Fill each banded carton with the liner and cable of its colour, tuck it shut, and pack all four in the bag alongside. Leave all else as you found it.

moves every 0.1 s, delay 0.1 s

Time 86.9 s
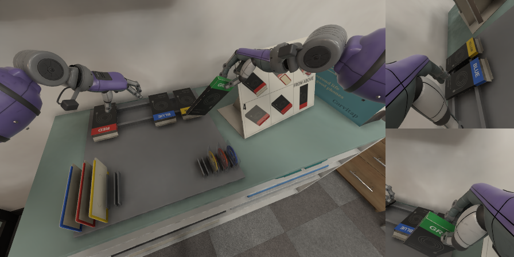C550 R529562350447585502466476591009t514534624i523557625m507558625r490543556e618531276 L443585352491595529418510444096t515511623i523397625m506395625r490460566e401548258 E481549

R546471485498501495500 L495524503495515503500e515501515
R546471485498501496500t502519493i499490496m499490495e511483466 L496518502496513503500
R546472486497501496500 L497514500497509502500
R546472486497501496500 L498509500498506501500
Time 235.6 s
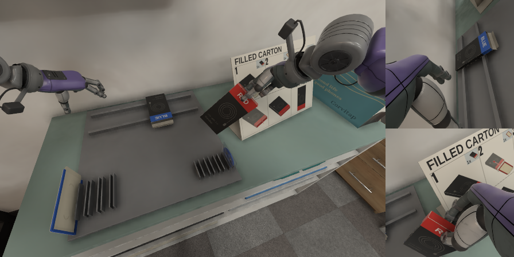C550 R542569341440580498536529589008t515534624i523558625m507558625r490542556e621527271 L414581347485594531422509437096t515510624i524397625m506396626r490460566e392547247 E481549

R526488494499484490500 L488526489493518501500
R526488494499484490500 L489525491493516501500
R526489494499484490500i499491497r500501499 L491521493494513501500
R526488494500484490500 L494515494496509501500
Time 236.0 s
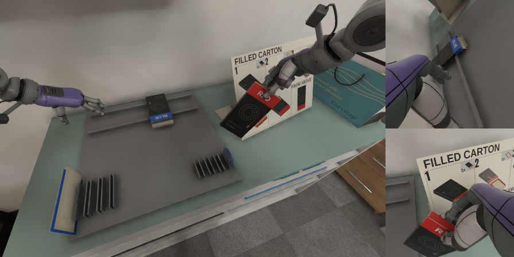C550 R554564338455588485519526595008t515534624i523558625m507558625r490542556e623525266 L409593342491596525409503459096t515510624i524397625m506396626r490460566e396549251 E481549

R526488494500484490500 L496509496498506501500
R526487494500484490500 L498505498
R526488494499484490500e502502498 L500501500499501500500
R526488494499484489500
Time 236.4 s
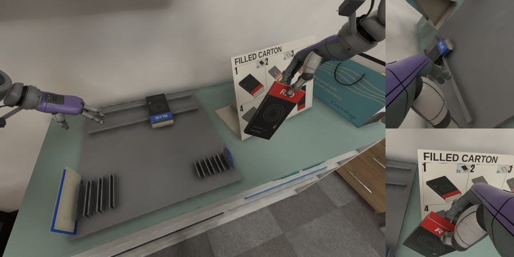C550 R566559335473593476499524597008t515534624i524558625m507558625r490543555e624524263 L407597341493597522405500468096t515510624i524397625m506396626r490460566e398550254 E481549

R525489494499484489500
R525489493499484490500
R525488493500484490500
R526488493500484490500
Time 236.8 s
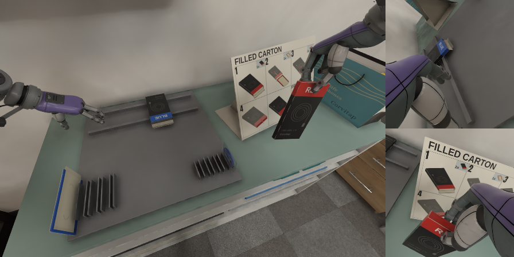C550 R578554332493596472481527594008t515534624i524558625m507558625r490543555e624524262 L407597341493597522405500469096t515510624i524397625m506396626r490460566e398550254 E481549

R526488495500485491500
R526486501502488493500
R526484509505492496500
R527481518509495500500
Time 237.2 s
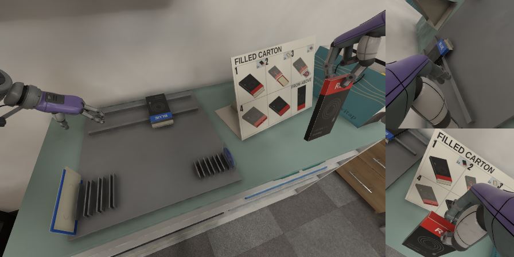C550 R590549330511596474465529589009t515534624i524558625m507558625r490543555e624523261 L407597341493597522405500469096t515510624i524397625m506396626r490460566e398550254 E481549

R527478526512498503500
R527476532515501506500
R527475535516503508500
R528475537517503508500
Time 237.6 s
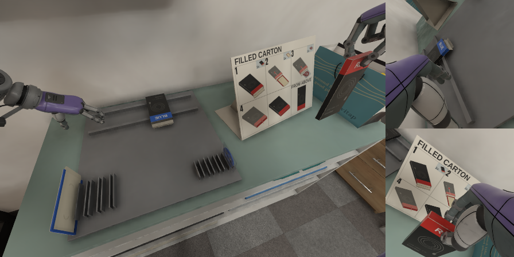C550 R601540341508599490460513591009t515534624i524558625m507558625r490543555e624523262 L407597341493597522405500468096t515510624i524397625m506396626r490460566e398550254 E481549

R527475537517503508500
R523478532515503507500t503519493m499490495
R520482527513503506500
R514487519509502504500
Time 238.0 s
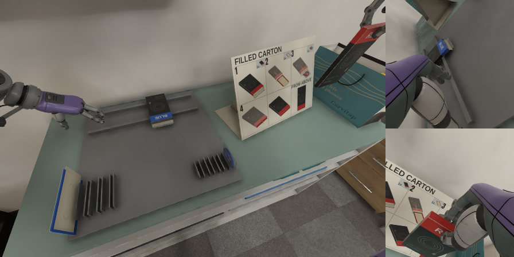C550 R612530357496599513464487593009t515534624i524558625m507558625r490543555e622523267 L407597341493597522405500468096t515510624i524397625m506396626r490460566e398550254 E481549

R509491513506501503500
R504496507
hold
R500500500501501500500
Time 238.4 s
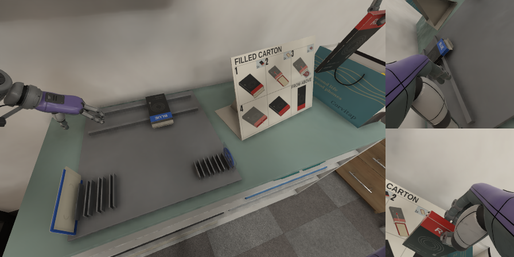C550 R616526363492597522467477591009t516534624i524558625m506558625r490543555e621523270 L407597341493597522405500468096t515510624i524397625m506396626r490460566e398550254 E481549

hold
hold
hold
B500498500
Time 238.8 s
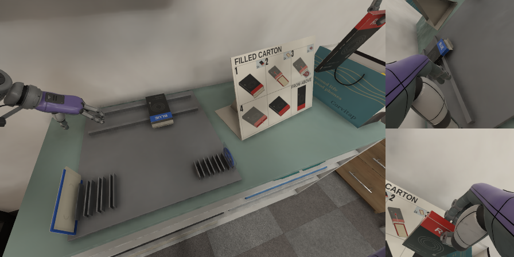C550 R616526363492597523467476591009t516534624i524558625m506558625r490543555e621523269 L407597341493597522405500468096t515510624i524397625m506396626r490460566e398550254 E481549

B500494500
L500500500 B500489500
B500484500
B500479500
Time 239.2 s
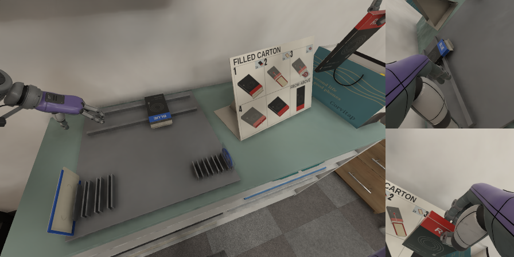C550 R617526363492597523467476591009t516534624i524558625m506558625r490543555e622523269 L407597341493597522405500469096t515510624i524397625m506396626r490460566e398550254 E481549

B500476500
B500472500
B500470500
R500500500 B500467499
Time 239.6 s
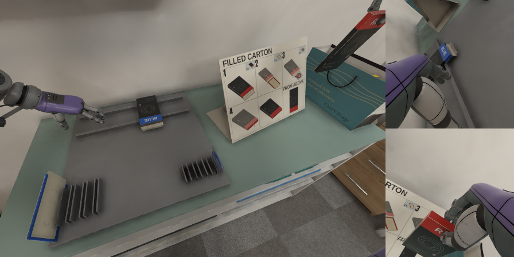C550 R616526363492597523467476591009t516534624i524558625m506558625r490543555e622523269 L407597341493597522405500468096t515510624i524397625m506396626r490460566e398550254 E481549

B500464499
B500463500
B500462500
B500461500
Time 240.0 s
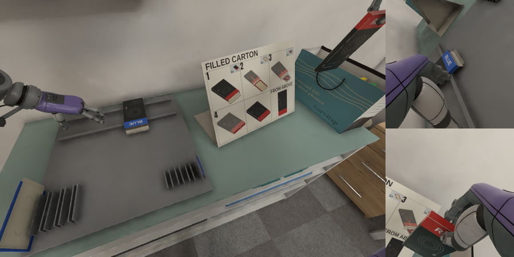C550 R616526363492597523467476591009t516534624i524558625m506558625r490543555e621523269 L407597341493597522405500468096t515510624i524397625m506396626r490460566e398550254 E481549

B500461500
B500462500
B500463499
B500465499
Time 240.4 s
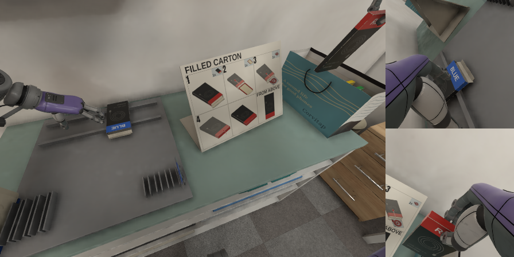C550 R616526363492597523467476591009t516534624i524558625m506558625r490543555e621523269 L407597341493597522405500468096t515510624i524397625m506396626r490460566e398550254 E481549

B500468500
B500471500
B500474500
B500478500
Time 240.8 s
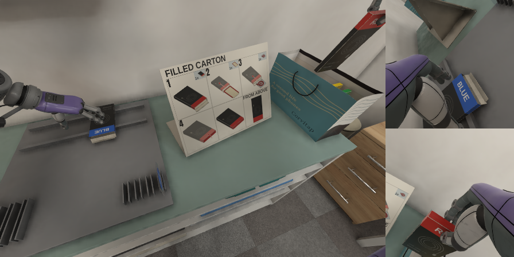C550 R616526363492597523467476591009t516534624i524558625m506558625r490543555e621523269 L407597340493597521405500468096t515510624i524397625m506396626r490460566e398550254 E481549

B500482500
B500486500
B500490500
hold
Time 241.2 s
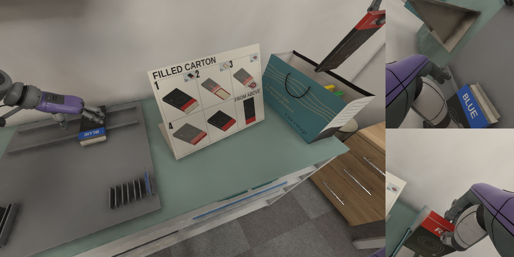C550 R616526363492597523467476591009t516534624i524558625m506558625r490543555e621523269 L407597341493597522405500468096t515510624i524397625m506396626r490460566e398550254 E481549

hold
hold
hold
hold
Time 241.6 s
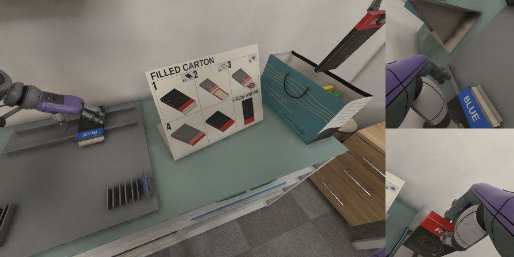C550 R616526363492597523467476591009t516534624i524558625m506558625r490543555e622523269 L407597341493597522405500468096t515510624i524397625m506396626r490460566e398550254 E481549

L500501500
R499503501t502516495i498492497m499492496 L500505500
R498507502t502513496i498493497m499493497 L499511500
R497514503499499499500t501511497i499494498m499494498 L499519500
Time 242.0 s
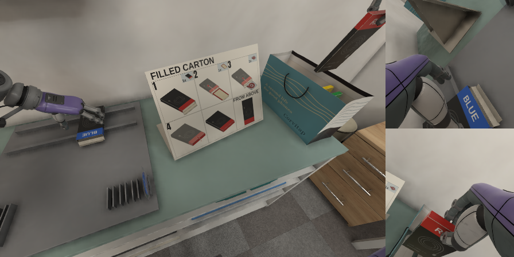C550 R616526363492597523467476591009t516534624i524558625m506558625r490543555e621523269 L407598341493597522405500468096t515510624i524397625m506396626r490460566e398550254 E481549

R497522505498499499500t501510497m500495498 L499525499
R497530507497500499500t501510497i499495498 L499524499
R497536508496500499500t501509498m500496498 L499519500500499500500
R497542508495500498500i499495499 L499512500
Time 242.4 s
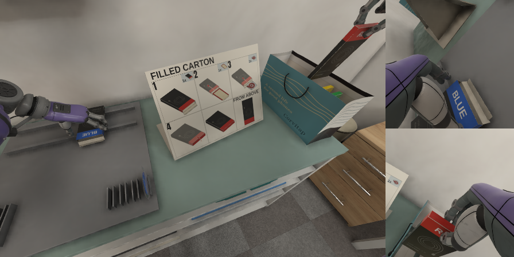C550 R615535365493598520467479592009t515534624i524558625m506558625r490543555e622524268 L406607340493597521405500469096t515510624i524397625m506396626r490460566e400554255 E481549

R497547509494500498500t501508498i500496499 L500507500t500495501i500501500m500502500
R496550510493500498500 L500504500t500489501i500507500m500507500
R496551511493500497500 Lt500488501i500509500m500511500
R496549510493500497500 Lt500501500i500497499m500511500
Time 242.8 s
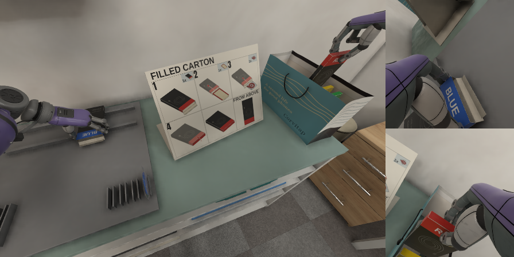C550 R614555369496599511466488593010t516533624i524558625m506558625r490543555e621526270 L406611340493597521405500468091t515505625i524401626m506399626r490460566e401555255 E481549

R496545509494500498500 Lt500498501i499497500m500498500
R498538507496500498500 Lt500491502i499500501m500498500r500499498
R499528504498500499500 Lt500488502r500500497
R499519502 Lt500492501i500503501m500503500r500500497
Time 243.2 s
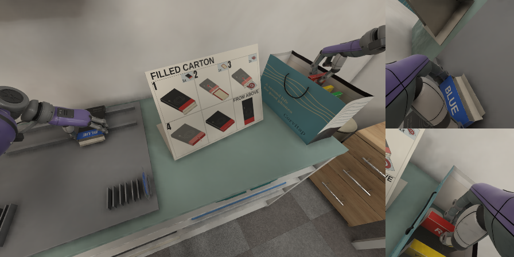C550 R613574372499600502466498594010t516533624i524558625m506558625r490543555e618529276 L406611340493597521405500468087t515503625i523400626m506401626r490460565e401555255 E481549

R500513501 Lt501495500i500505501r500500497
R500508500500500499500 Lr500500497
R500505500 Lm500504500r500500497
Lt500493500m500504500r500499497
